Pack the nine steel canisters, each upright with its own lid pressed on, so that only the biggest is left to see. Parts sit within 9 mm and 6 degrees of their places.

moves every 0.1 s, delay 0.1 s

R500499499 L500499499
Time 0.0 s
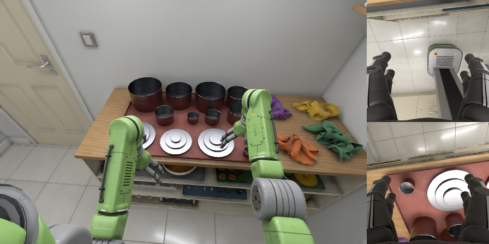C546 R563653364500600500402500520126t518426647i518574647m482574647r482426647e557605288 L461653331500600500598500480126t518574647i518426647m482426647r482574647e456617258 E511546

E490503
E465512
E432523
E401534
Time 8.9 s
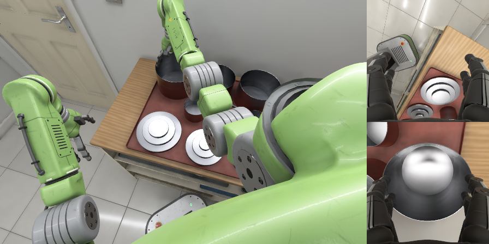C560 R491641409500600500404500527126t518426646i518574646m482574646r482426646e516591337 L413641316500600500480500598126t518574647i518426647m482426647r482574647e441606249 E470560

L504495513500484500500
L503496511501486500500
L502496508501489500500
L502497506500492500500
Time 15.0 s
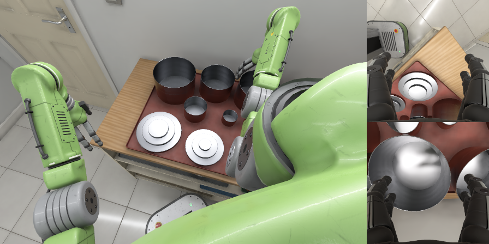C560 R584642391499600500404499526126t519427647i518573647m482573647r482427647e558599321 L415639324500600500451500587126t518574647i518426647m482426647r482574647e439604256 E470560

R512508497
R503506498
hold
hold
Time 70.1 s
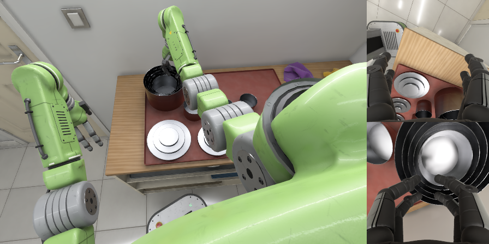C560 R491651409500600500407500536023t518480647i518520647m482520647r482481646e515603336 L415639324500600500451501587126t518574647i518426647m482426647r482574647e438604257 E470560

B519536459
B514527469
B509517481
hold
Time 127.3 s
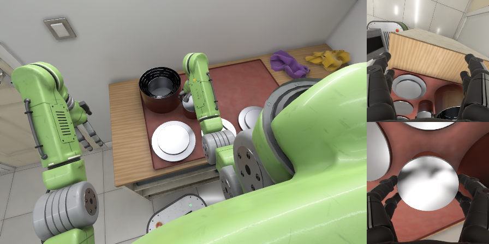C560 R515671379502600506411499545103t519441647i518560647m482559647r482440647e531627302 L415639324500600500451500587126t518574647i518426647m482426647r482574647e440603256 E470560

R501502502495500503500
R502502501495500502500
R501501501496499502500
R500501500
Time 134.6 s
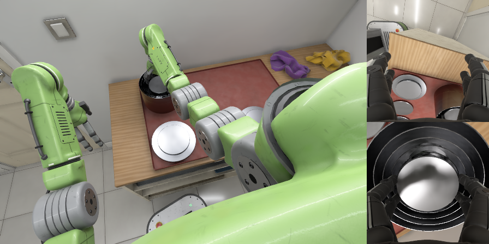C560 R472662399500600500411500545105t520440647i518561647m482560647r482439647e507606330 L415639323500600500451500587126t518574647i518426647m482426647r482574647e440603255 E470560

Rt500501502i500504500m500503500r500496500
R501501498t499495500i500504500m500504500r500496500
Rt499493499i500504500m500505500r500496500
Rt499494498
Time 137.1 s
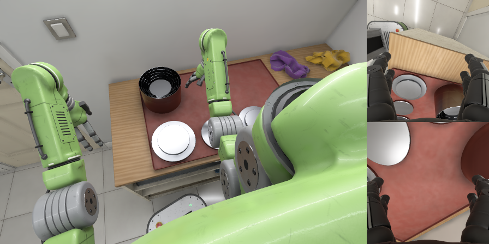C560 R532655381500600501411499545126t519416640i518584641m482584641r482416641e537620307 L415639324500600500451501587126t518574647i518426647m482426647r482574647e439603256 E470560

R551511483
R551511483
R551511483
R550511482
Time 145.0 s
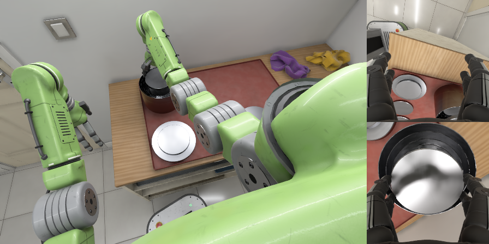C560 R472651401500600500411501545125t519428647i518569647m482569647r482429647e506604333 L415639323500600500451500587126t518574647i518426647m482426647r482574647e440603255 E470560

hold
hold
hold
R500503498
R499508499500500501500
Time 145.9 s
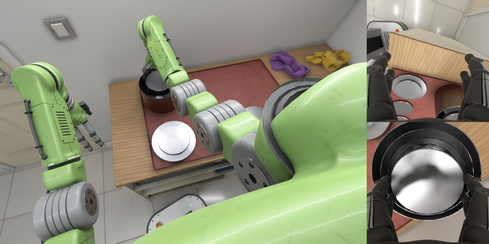C560 R472656401500600500411500545125t519428647i518569647m482569647r482429647e507605332 L415639323500600500451500587126t518574647i518426647m482426647r482574647e440603255 E470560

R501505498
hold
hold
hold
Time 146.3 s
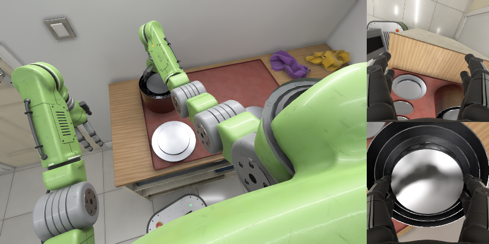C560 R472660401500600500411500545125t519428647i518569647m482569647r482429647e507606332 L415639323500600500451500587126t518574647i518426647m482426647r482574647e440603255 E470560

Rt499506502i500490503m500490503r500510503
Rt499500500i500500501m500500501r500500501
Rt500499500i500501500m500501500r500499500
Rt500498500i500501500m500501500r500499500
Rt500498499i500501500m500501500r500498499
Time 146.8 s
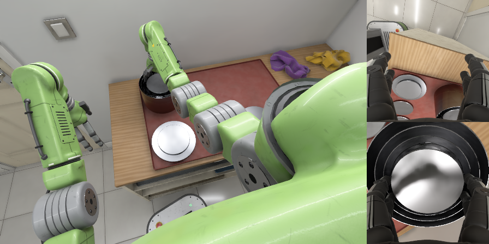C560 R472660401500600500411500545126t518426647i518571647m482571647r482426647e507606332 L415639323500600500451500587126t518574647i518426647m482426647r482574647e440603255 E470560

Rt500498499i500502500m500502500r500498499
Rt500497498i500506498m500506498r500496498
Rt500497498
Ri500504498m500504498
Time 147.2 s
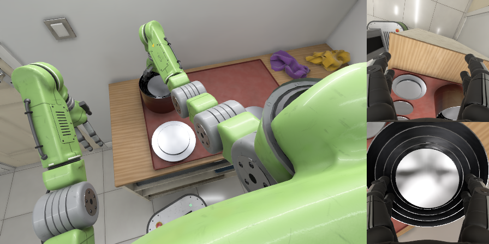C560 R472660401500600500411500545126t518423645i518576646m482576646r482423645e507606332 L415639323500600500451500587126t518574647i518426647m482426647r482574647e440603255 E470560

hold
hold
Rm500501499
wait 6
R500495498t500507502i500494502m500496502r500506502
R500492498t500513502i500488502m500490502r500512502
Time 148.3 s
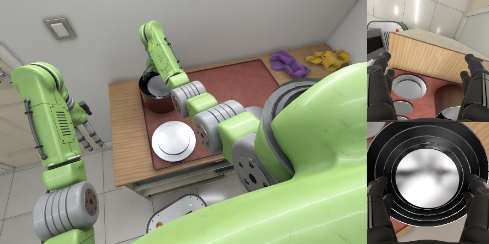C560 R472659401500600500411500545126t518422644i518578645m482578644r482423645e507606332 L415639323500600500451500587126t518574647i518426647m482426647r482574647e440603255 E470560

R501492498t500512502m500489502
R501494498i500489500m500490501r500510500
R501496499t500504500i500489500m500489500r500511500
R500497499t500507500i500488500m500488500r500512500
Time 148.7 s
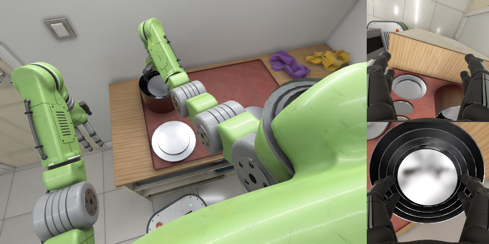C560 R472657400499600500411500545112t518435647i518563647m482565647r482437647e507606332 L415639323500600500451500587126t518574647i518426647m482426647r482574647e440603255 E470560

Rt500507500i500495500m500490500r500505500
Rt500507500i500496500r500504500
Rt500502500m500498500
Rt500500501i500491501m500492501r500509501
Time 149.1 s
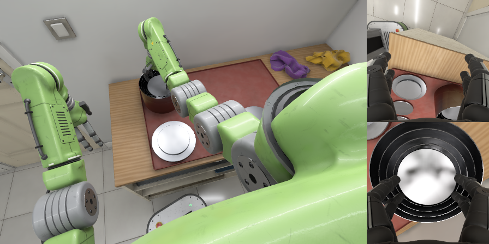C560 R472657401500600500411500545094t518444647i518554647m482554647r482446647e507605332 L415639323500600500451500587126t518574647i518426647m482426647r482574647e440603255 E470560

Rt500499500i500499500m500499500r500501500
Rt500502500i500500499
Rt500506500i500495500m500495500r500505500
Rt500503500i500502500m500501500r500499500
Ri500502500m500502500
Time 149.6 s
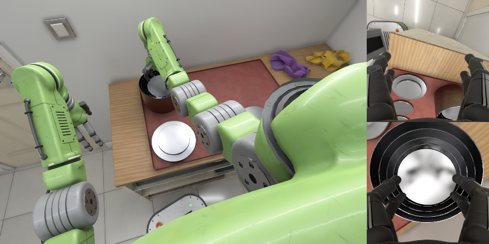C560 R472657401500600500411500545089t518446647i518551646m482551647r482449647e507605332 L415639323500600500451500587126t518574647i518426647m482426647r482574647e440603255 E470560

hold
hold
R503501496
R504505494501500499500
R503508495
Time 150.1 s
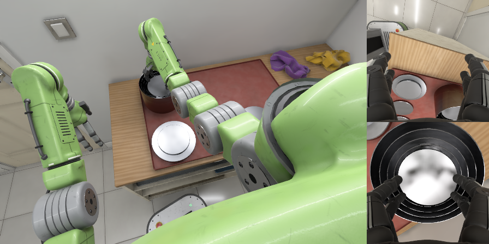C560 R473658400500600500411500545090t518447647i518553647m482553647r482448647e507607331 L415639323500600500451500587126t518574647i518426647m482426647r482574647e440603255 E470560

R501508497
R501507498
R501505499
R500503500
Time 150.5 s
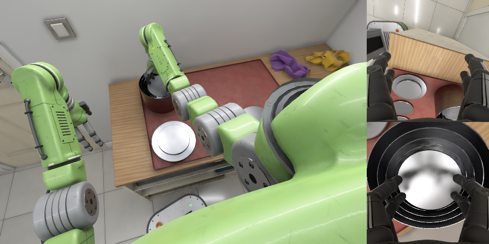C560 R473661400500600501411500545090t518447647i518553646m482553646r482448647e508608330 L415639323500600500451500587126t518574647i518426647m482426647r482574647e440603255 E470560

R499502501
R499502502i500501500
R499503503
R498502503
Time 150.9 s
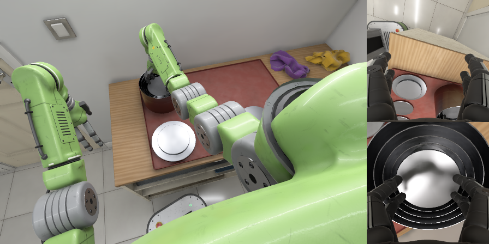C560 R472662401500600501411500545090t518447647i518553646m482553647r482448647e507607331 L415639324500600500451500587126t518574647i518426647m482426647r482574647e440603256 E470560

R499501501
hold
R501498498
R501495498
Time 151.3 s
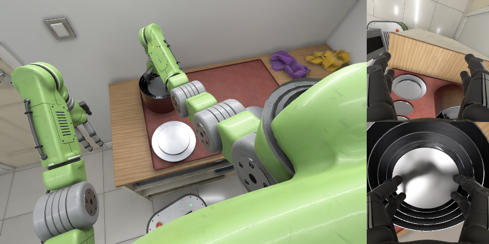C560 R472662401500600500411500545090t518447647i518553646m482553647r482448647e507606332 L415639323500600500451500587126t518574647i518426647m482426647r482574647e440603255 E470560

R501492498
R501492497
R502493495
hold
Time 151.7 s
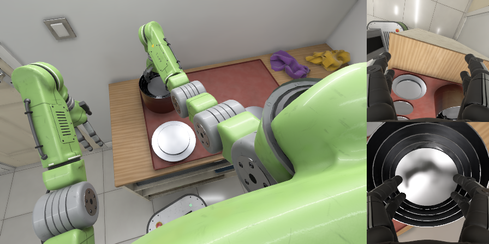C560 R472660401500600501411500545090t518447647i518553646m482553647r482448647e507607331 L415639323500600500451501587126t518574647i518426647m482426647r482574647e440603255 E470560

hold
hold
hold
R501502499
R501504499499500501500
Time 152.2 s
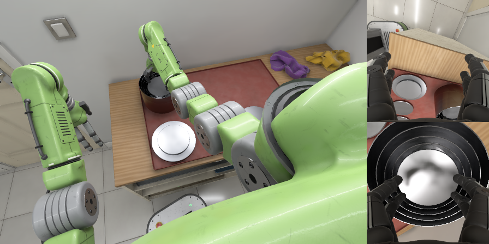C560 R472660400500600501411500545090t518447647i518553646m482553647r482448647e507607331 L415639323500600500451500587126t518574647i518426647m482426647r482574647e440603255 E470560

R501506499
R501506499
R501508498
R501509497
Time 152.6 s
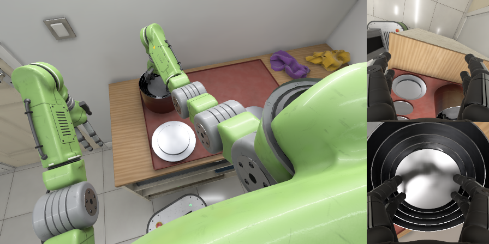C560 R473663401500600499411500545090t518447647i518553646m482553647r482448647e507607332 L415639323500600500451500587126t518574647i518426647m482426647r482574647e440603255 E470560

R501510496
R502513496
R502517496
R502519495
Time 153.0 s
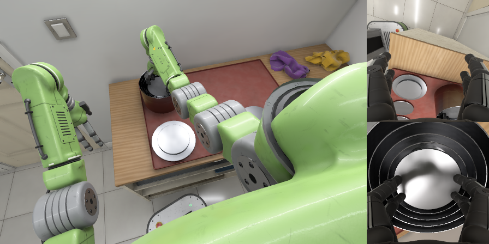C560 R472664402500600501411499545090t518447647i518553646m482553646r482447646e507607333 L415639324500600500451500587126t518574647i518426647m482426647r482574647e440604257 E470560

R503519495
Rt500501500i500500501
hold
hold
R503515496t500499499i500503501m500503500r500498501
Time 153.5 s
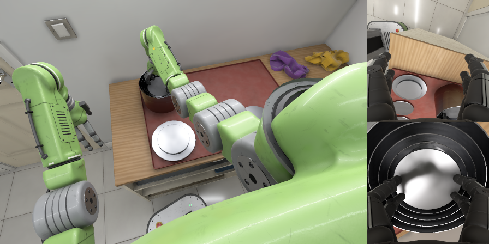C560 R472664402500600501411499545090t518446647i518553646m482553646r482447646e507607334 L415639324500600500451500587126t518574647i518426647m482426647r482574647e439604257 E470560

R502510496t500493500i500508501m500509500r500493501
R502499498t500492500i500510501m500510500r500491501
R501487498t500495500i500511500r500490501
R501476499t500499500i500509499m500501500r500493500
R500470498i500500499r500500499
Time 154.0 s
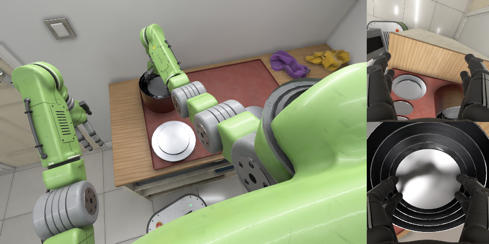C560 R473660401500600499411500545107t518440646i518562647m482562647r482438647e507606331 L415639323500600499451501587126t518574647i518426647m482426647r482574647e440603255 E470560

R501475497i500497500m500498500r500502500
R501484497
R501493498r500501500
Ri500499500
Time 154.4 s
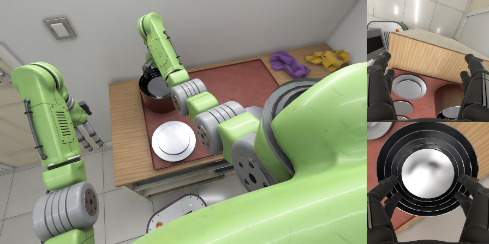C560 R473652401499600500411500545105t518440646i518561647m482560646r482439647e507604333 L415639323500600500451500587126t518574647i518426647m482426647r482574647e440603255 E470560

hold
hold
hold
hold
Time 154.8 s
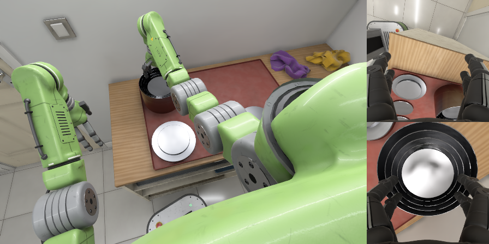C560 R473652401500600499411500545104t518440647i518560647m482560646r482440647e507604332 L415639323500600499451501587126t518574647i518426647m482426647r482574647e440603255 E470560

R501494497t500494500i500506500m500506500r500494500
R501490496t500492501i500512500m500511500r500488500
R502490490t500487499i500516498m500516498r500484498
R505492483t500485496i500517495m500517495r500484495
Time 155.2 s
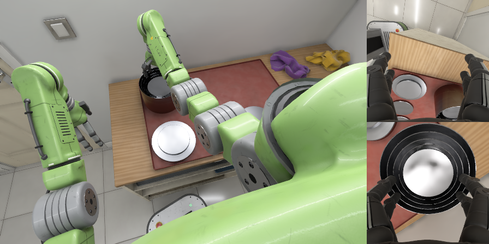C560 R473650400499600500411500545116t518434647i518566647m482566647r482434647e507604333 L415639323500600500451500587126t518574647i518426647m482426647r482574647e440603255 E470560

R507493476500499500500t500483491i500517491m500517491r500484491
R508495470t500482489i500518489m500518489r500482489
R510500465t500486491i500513491
R511503461500499499500
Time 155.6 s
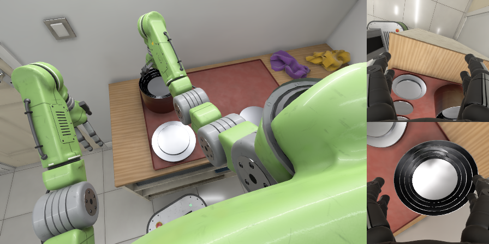C560 R475647391499600500410499544126t518414639i518587639m482587639r482414639e509610326 L415639323500600499451501587126t518574647i518426647m482426647r482574647e440603255 E470560

R511505460t500497497
R511505460r500499499
R511505460499499500500
R511506460
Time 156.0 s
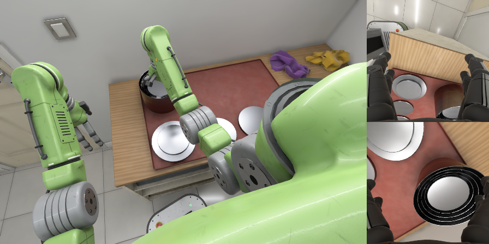C560 R479649376500600501410499543126t518406633i518594634m482594634r482406634e515615312 L415639323500600499451501587126t518574647i518426647m482426647r482574647e440603255 E470560

R510506460499499499500
R510506460499499499500
R511508461499499500500
R510511462499499500500
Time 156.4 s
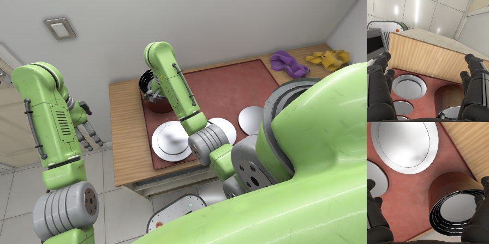C560 R484652357500600501409499542126t518406633i518594634m482594634r482406634e523618294 L415639324500600499451501587126t518574647i518426647m482426647r482574647e440603256 E470560

R510515464499499499500
R509519467499499499500
R508525470
R507529475
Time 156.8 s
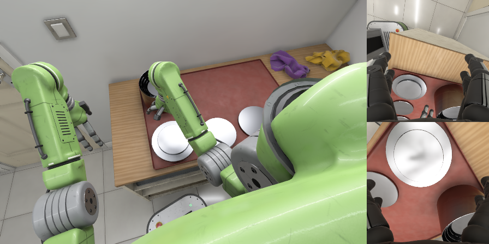C560 R488659343500600501409500541126t518406633i518594634m482594634r482406634e529625282 L415639324500600500451501587126t518574647i518426647m482426647r482574647e440603256 E470560

R505531482
R503531488
R502528492
R502523495
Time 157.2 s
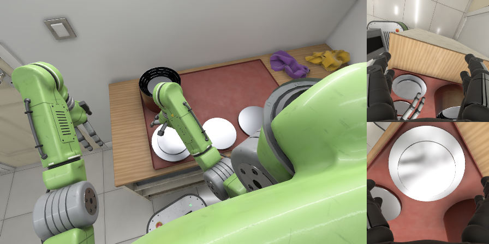C560 R490670337500600500409500541126t518406633i518594634m482594634r482406634e532633277 L415639324500600500451500587126t518574647i518426647m482426647r482574647e440603256 E470560

R501517497
R501512498
R500506499
Re504480495
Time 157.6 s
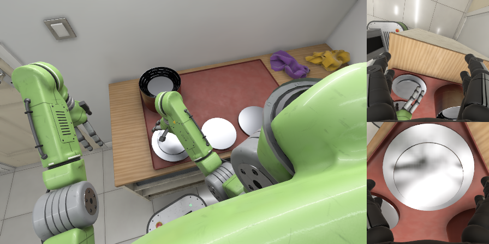C560 R490679335500600500409500541126t518406633i518594634m482594634r482406634e534637275 L415639324500600500451500587126t518574647i518426647m482426647r482574647e440603256 E470560

Re504478495
Re504478495
Re504478495
Re504478495
Re504478495
Re504478495
hold
R500500500
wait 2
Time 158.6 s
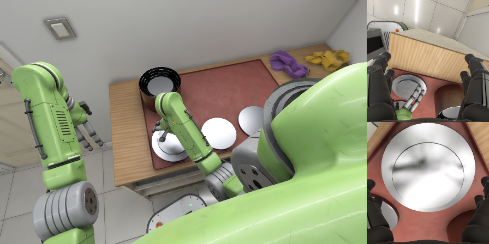C560 R490679335500600500409500541126t518406633i518594634m482594634r482406634e534637275 L415639324500600500451500587126t518574647i518426647m482426647r482574647e440603256 E470560

Re504478495
Re504478495
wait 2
R501503499500499500500t500504504i500495503m500496502r500504502
R501507500
R500513500500500501500t500505504m500496502r500504503
R500517500t500506504i500495504m500495504r500505504
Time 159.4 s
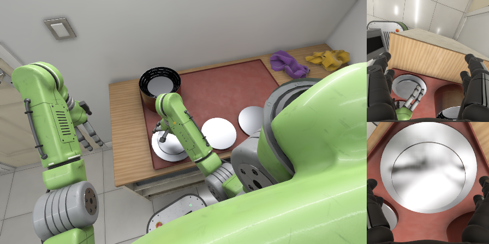C560 R490681336500600500408500540126t518410636i518591636m482591635r482409635e534638275 L415639324500600500451500587126t518574647i518426647m482426647r482574647e440603256 E470560

R501515499t500506504i500495504m500495504r500505504
R501509499i500495504m500495504r500506504
R500504499t500504503i500494504m500494504r500506504
Rt500504503i500493504m500494504r500506504
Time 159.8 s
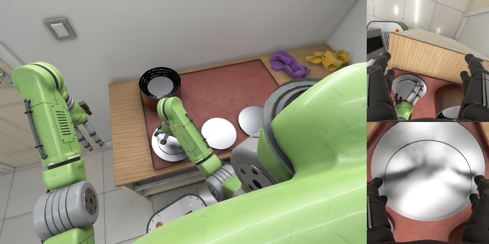C560 R490687336500600500408500540126t518415640i518586640m482586639r482414639e535639274 L415639324500600500451500587126t518574647i518426647m482426647r482574647e440603256 E470560

Ri500493504m500494504r500505504
Rt500500499i500498501m500499501r500502501
Rt500504501i500492503m500493503r500508503
Rt500509503i500485505m500486505r500515505
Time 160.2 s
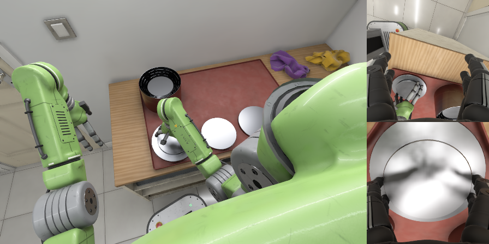C560 R490687336499600500408499540126t519419642i518581642m482581643r482418642e535639274 L415639324500600500451500587126t518574647i518426647m482426647r482574647e440603256 E470560

Rt500512505i500480507m500481506r500520507
hold
Rm500483506
hold
R501499499
R501494499
R501487499
R500473499
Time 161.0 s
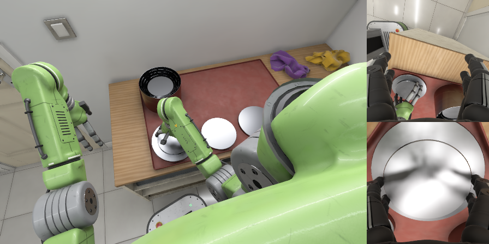C560 R490685335500600500408500540126t519419642i518581642m482580642r482419642e535639274 L415639324500600500451500587126t518574647i518426647m482426647r482574647e440603256 E470560

R499461500
R499453503
R498449509
R495451519
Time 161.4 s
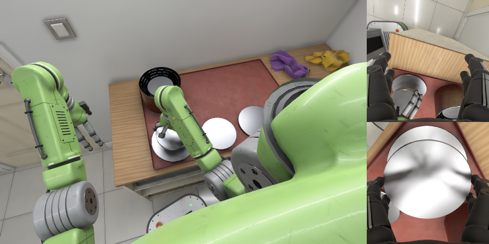C560 R490666337499600500408499540126t519419642i518581642m482580642r482419642e532631278 L415639324500600500451500587126t518574647i518426647m482426647r482574647e440603256 E470560

R491458530
R489471540
R487481547
R486491550
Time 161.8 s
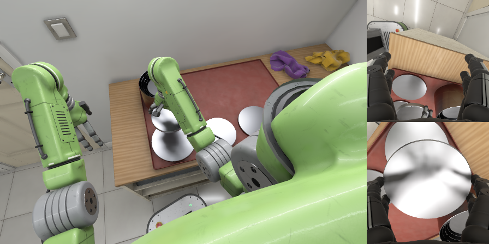C560 R485653354500600499408500540126t519419642i518581642m482580642r482419642e523618293 L415639324500600500451500587126t518574647i518426647m482426647r482574647e440603256 E470560

R486496552
R486498552
R487498551
R486499551t499512505i500482507m500485506
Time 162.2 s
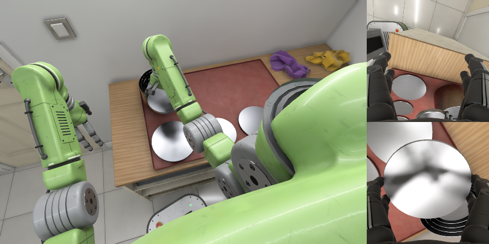C560 R479652375500600499408501540126t519419642i518581642m482580642r482419642e515614312 L415639324500600500451500587126t518574647i518426647m482426647r482574647e440603255 E470560

R486499551
R487498547
R489498540
R492499528
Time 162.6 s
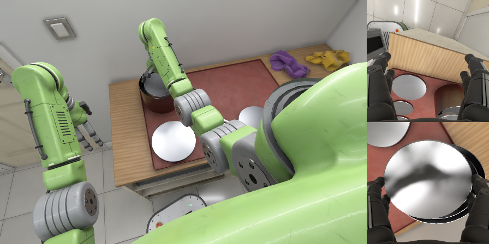C560 R474652395500600499408501540126t518419643i518581642m482581642r482419642e508605328 L415639323500600500451500587126t518574647i518426647m482426647r482574647e440603255 E470560

R495499517
R498499507
hold
hold
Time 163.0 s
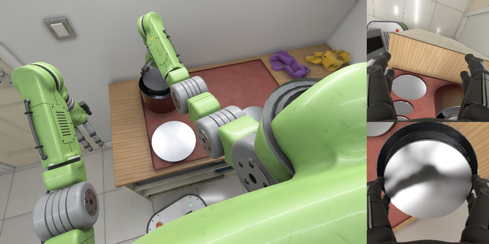C560 R472652401500600500408500540126t518419643i518581642m482581642r482419642e507602332 L415639323500600500451500587126t518574647i518426647m482426647r482574647e440603255 E470560

hold
hold
R500502498
R500505498
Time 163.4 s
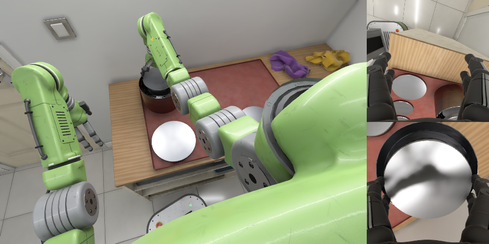C560 R472653401500600500408500540126t518419643i518581642m482581642r482419642e507602332 L415639323500600500451501587126t518574647i518426647m482426647r482574647e440603255 E470560

R500509498501500499500
R501511498
R501510498
R501507499
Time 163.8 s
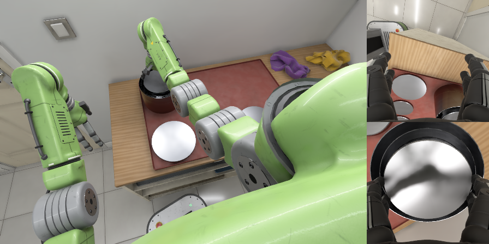C560 R472658400500600501408500540126t518419643i518581642m482581642r482419642e507604331 L415639323500600500451500587126t518574647i518426647m482426647r482574647e440603255 E470560

hold
hold
R500498498
hold
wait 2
